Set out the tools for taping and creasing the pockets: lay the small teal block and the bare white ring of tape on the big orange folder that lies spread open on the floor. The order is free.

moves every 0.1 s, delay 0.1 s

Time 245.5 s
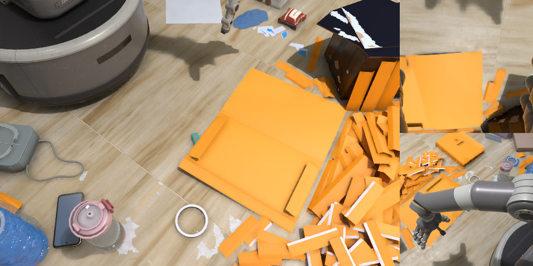C558 R530644444500600500562500578152t500408676i530590678m500590678r470590678e449521457

hold
Ri500503499r500503499
Ri500513494r500513494
Ri500520490r500520490
Ri500528483r500528483
Ri500521485r500521485
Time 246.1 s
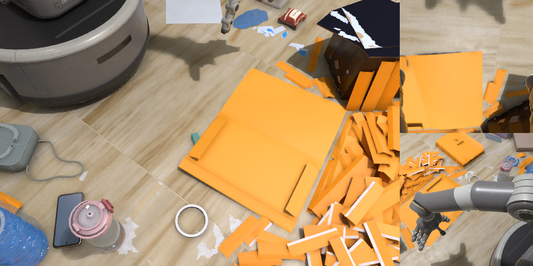C558 R530644444500600500562500578152t500407676i530611668m500590678r470611668e449521457

Ri500511491r500511491
Ri500505496r500505496
Ri500503497r500503497
Rt500501500i500507494m500499500r500507494
R499501497t500509500m500491500
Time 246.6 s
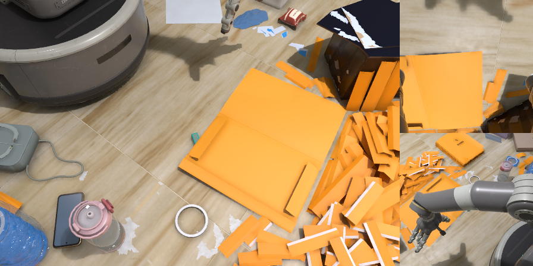C558 R530644444500600500562500578152t500408676i530619662m500590678r470619662e449521457

R497504493500501500500t500512500m500488500
R493509485501503499500t500511499m500489499
R488514475502504498500t500509499m500490499
R486518468502505498500t500507500m500489500
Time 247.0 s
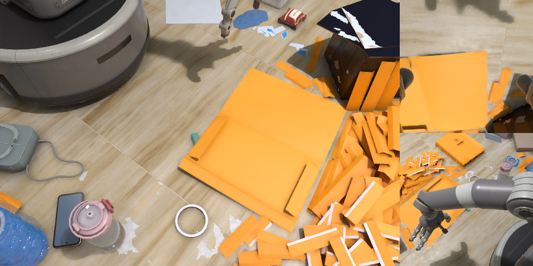C558 R527648437501600501565498576131t500421676i530625657m500575678r470625657e448521453

R484521465503506498500t500507500m500488500
R483522463503506498500t500507500m500488500
R483521462502505497500t500507500m500488500
R483521463502505497500t500508500m500488500
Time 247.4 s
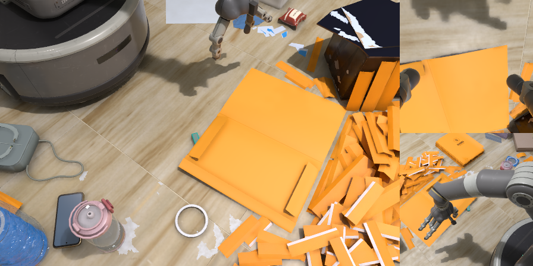C558 R520657421505600505571493570108t500429676i530625657m500560678r470625657e448522443

R483521463502506497500t500508499m500488500
R482522463502506498500t500509499m500488497
R483521463502506497500t500509500m500488492
R483522463502506497500t500509500m500487486
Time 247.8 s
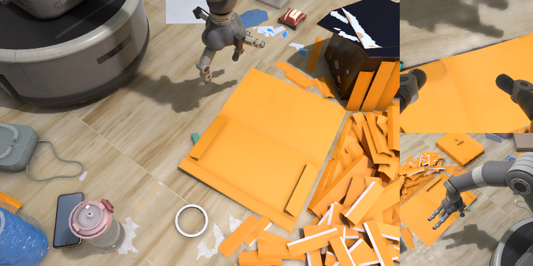C558 R513667405509599508577488563083t500438676i530625657m500544675r470625657e447526431

R483521462502506497500t500510500m500488485e497511473
R483522464502506497500t500510500m500491490
R484523465501506497500t500511496m500497496
R485525469501505498500t500512490m500498499
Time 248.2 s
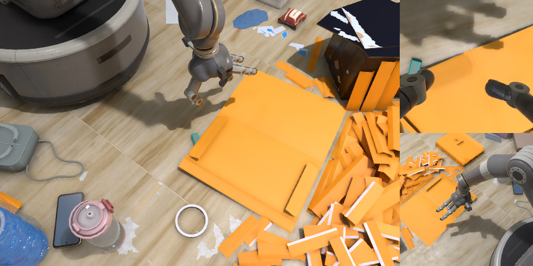C558 R506677388514599510582483555059t500450675i530625657m500532660r470625657e446532418

R488527474501505498500t500512486
R491529480501505497500t500513486
R493531486501504497500t500508496i500499501m500495499r500499501
R496529492501503498500t500506501i500496503m500485494r500496503
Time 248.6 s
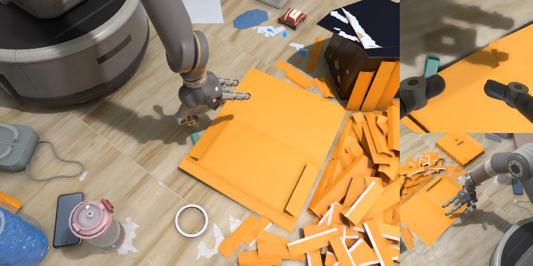C558 R501690379518598511585479549042t500466660i530625657m500530660r470625657e445541406

R499526497500503498500t500497501i500499500m500501500r500499500
R500520500t500499497i500501498m500505502r500501498
R499513500500501499500t500500496m500508503
R499507500t500502497r500502499
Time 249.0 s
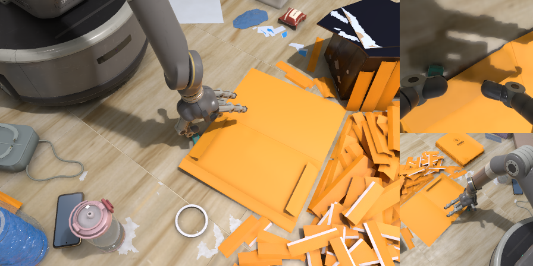C558 R501699378520597511586477546041t500466659i530623657m500529660r470623657e446548401

R500502500t500503499i500500501m500491497r500500501
Rt500501499m500501500r500500501
Ri500500501
hold
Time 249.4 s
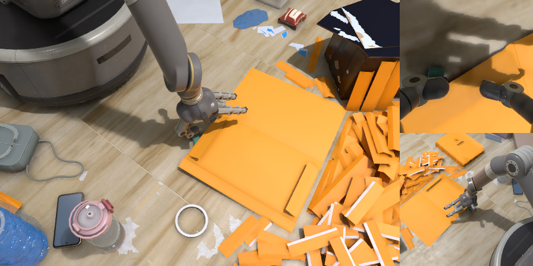C558 R501700378520597511586477546038t500468658i530625657m500529659r470624658e446548401

R500501499m500502501r500501499
R501503497i500501499
R501504497
R501504497
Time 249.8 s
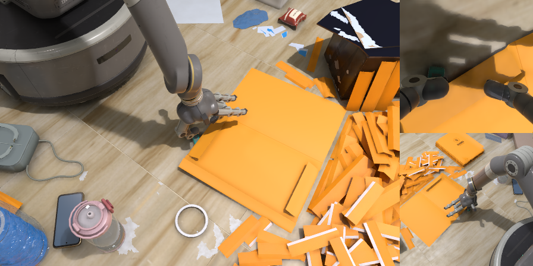C558 R501701378520597511586477546040t500468657i530624658m500531660r470623658e446549400

R500505498
R500506500
R500506501
R500505500
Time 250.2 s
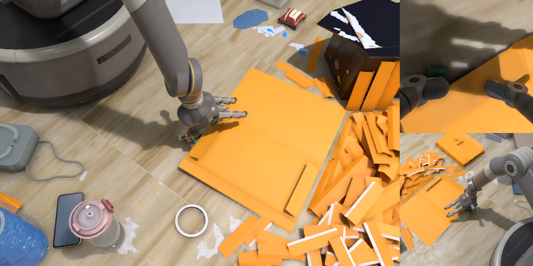C558 R501703377520597511586477546040t500468657i530624658m500531660r470623658e446551399

R500505500
R500506500t500499501
R500499500
hold
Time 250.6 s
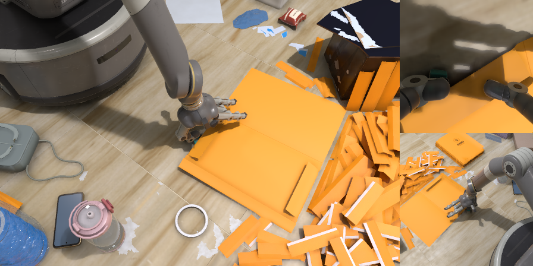C558 R501704377520598510586478546039t500468657i530624658m500531660r470623658e447551399

hold
hold
hold
hold
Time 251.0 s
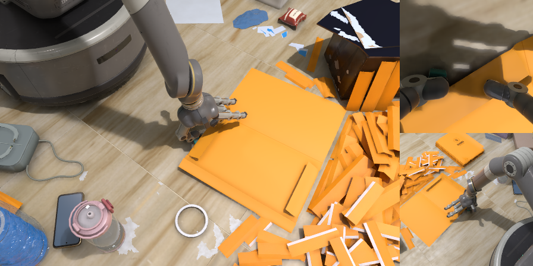C558 R501704377520597511586477546040t500468658i530624658m500531660r470623658e447551399

R500502500
R500503502
R498502509t500499501
R497502519
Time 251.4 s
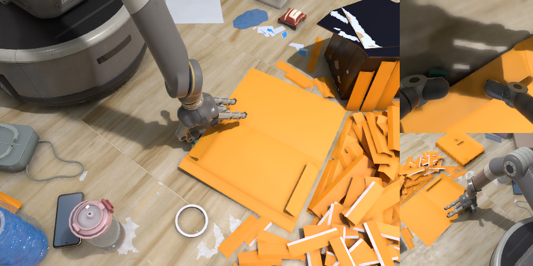C558 R501704378520597510586478546040t500468657i530624658m500531660r470623658e447551399

R495502530
R493502539t500498502
R492502542
R492502541
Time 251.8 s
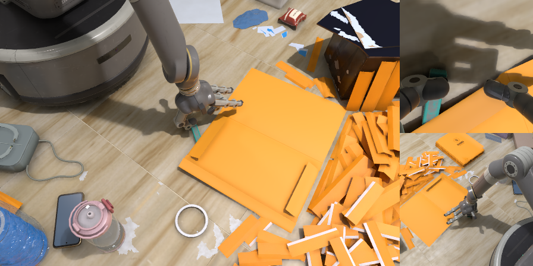C558 R499704393520597510586478546040t500468657i530624658m500531660r470623658e447547403

R493502534
R495501525t500498502
R497496512500501502500
R498492500499503503500t500498502
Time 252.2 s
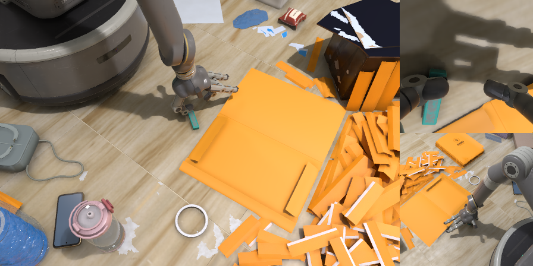C558 R496703404519598510586479546041t500467658i530624658m500531660r470623658e449544408

R496494486498505505500
R492500475497506507500t500501499
R492503473497506508500
R492503476497506507500
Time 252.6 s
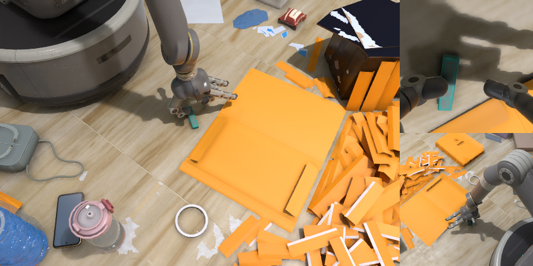C558 R493703395510599505591489539041t500467658i530624658m500531660r470623658e454543415

R495502487498504504500
hold
R501500499
hold
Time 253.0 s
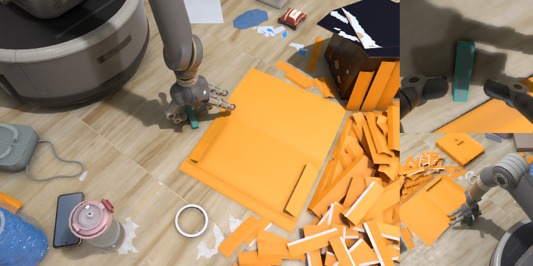C558 R492703391507600503593493536040t500467658i530624658m500531660r470623658e456544417

R500500500t500505500i500501499m500496500
R499503500m500495500
R498507500t500505500m500495500
R498510500t500504500m500495500
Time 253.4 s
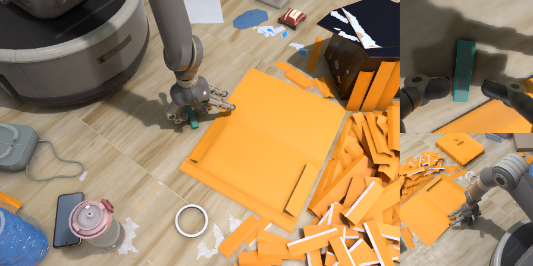C558 R492705391507600503593493536032t500471658i530623659m500526660r470623658e457545416

R499510500m500495500
R500508500t500503500m500495500
R500505500t500503500m500495500
Rt500504500m500495500
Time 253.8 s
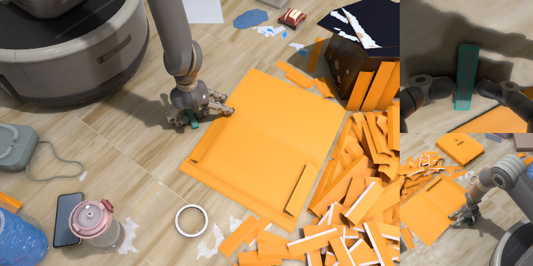C558 R491708391507600503593493536023t500474659i530623659m500521660r470623658e458548415

Rt500504499m500495500
Rt500504499m500495500
Rt500500499m500498499r500501499
Rt500501498i500499500m500496497r500499500
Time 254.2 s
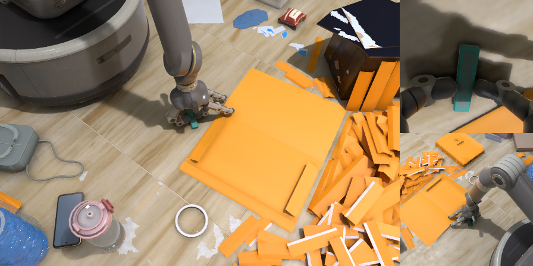C558 R491708391507600503593493536018t500477658i530623659m500518661r470623658e458548414

R500499500t500503497i500496504m500493495r500495504
R500495500t500504498i500492506m500493496r500492506
R500490500t500505498i500492506m500493497r500493505
R500482500i500492506r500496503e498486512
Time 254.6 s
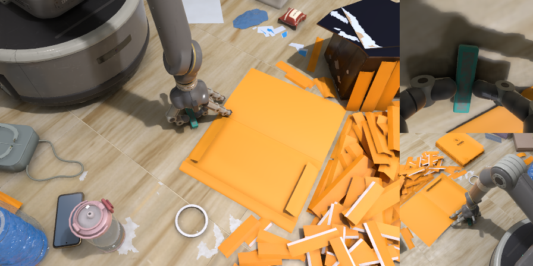C558 R491706391507600503593493536017t500476657i530614666m500516659r470610669e457546415

R500475500i500492505r500499501e496482514
R501478500i500493504e494484510
R500487500e496491506
R500494500i500494503r500499500e499496503
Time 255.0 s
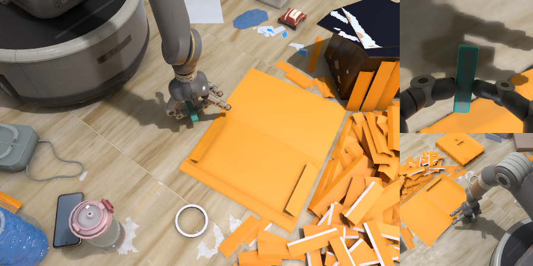C558 R491697391507600503593492536017t500477657i530605671m500516659r470609670e455540420

Ri500493504e500499501
hold
Ri500495503r500495503
Ri500497501r500493504
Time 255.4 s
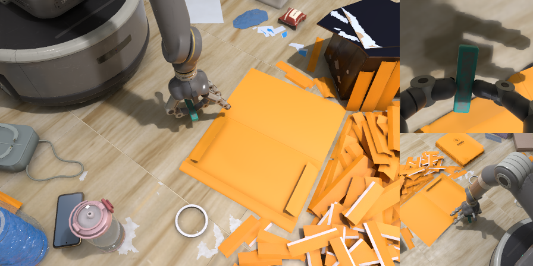C558 R491697391507600503593493536017t500477657i530599675m500516659r470606671e455540420

hold
hold
Ri500498501r500498501
hold
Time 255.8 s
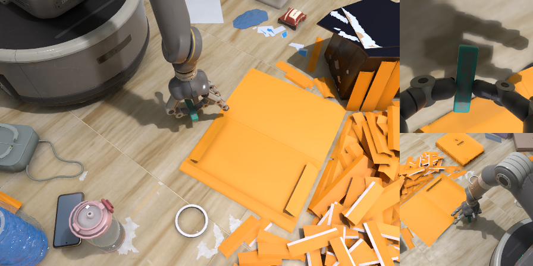C558 R491697391507600503593493536017t500477657i530596676m500516659r470600674e455540420

hold
R505500497r500498501
R512499493
R523499488
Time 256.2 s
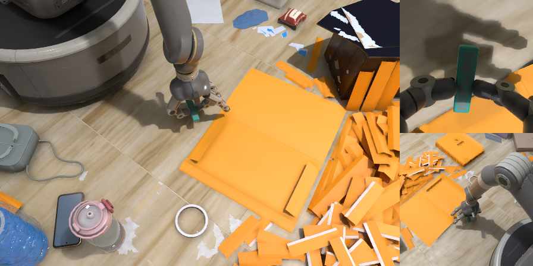C558 R494697390507600503593493536017t500477657i530595677m500516659r470599675e456541420

R532498482500500499500
R538498478501500498500
R541498477
R540499478500500498500
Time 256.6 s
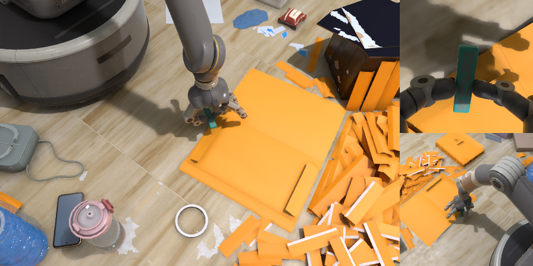C558 R510696381508600504593491536017t500477657i530595677m500516659r470598675e461549419

R539500478
R534505480500500498500
R529510485
R520515489500500498500
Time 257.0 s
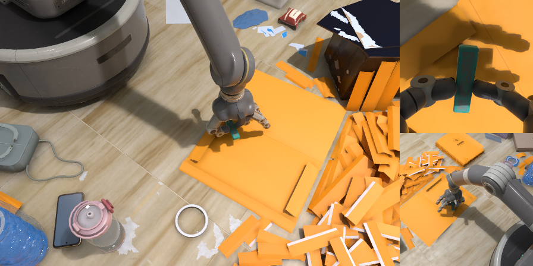C558 R525698372510599504593489536017t500477657i530595677m500516659r470598675e465560416

R512518493
R505518497
R502515499
R500510499
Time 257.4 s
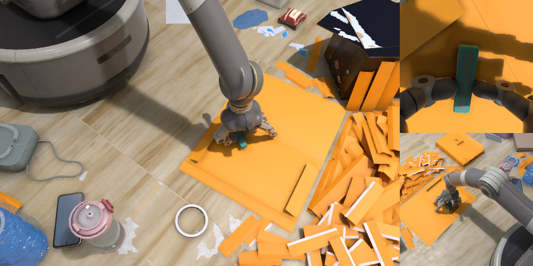C558 R529706370511599504593488536017t500477657i530595677m500516659r470598675e467569414

R499507500500500499500
hold
hold
hold
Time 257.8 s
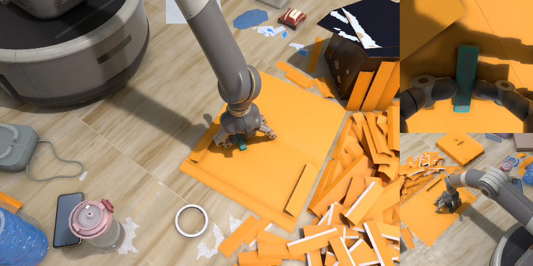C558 R529707370512599505592488536017t500477657i530595676m500516659r470598675e467569413

hold
hold
hold
hold
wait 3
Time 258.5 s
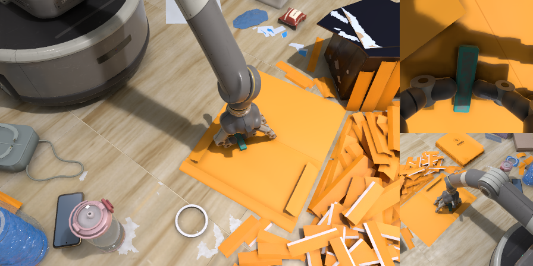C558 R529707370512599505592487536017t500477657i530595676m500516659r470598675e467569413

hold
hold
hold
hold
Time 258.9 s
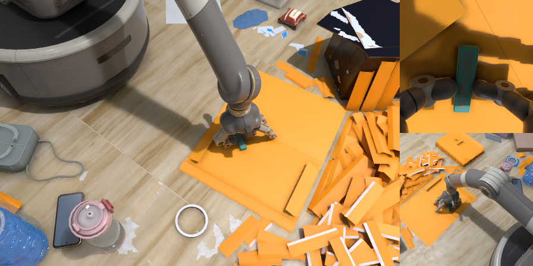C558 R529707370512599505592487536017t500477657i530595676m500516659r470598675e467569413

hold
hold
hold
hold
hold
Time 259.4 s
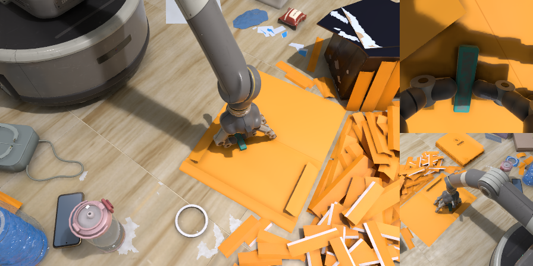C558 R529707370512599505592487536017t500477657i530595676m500516659r470598675e467569413

hold
hold
hold
hold
hold
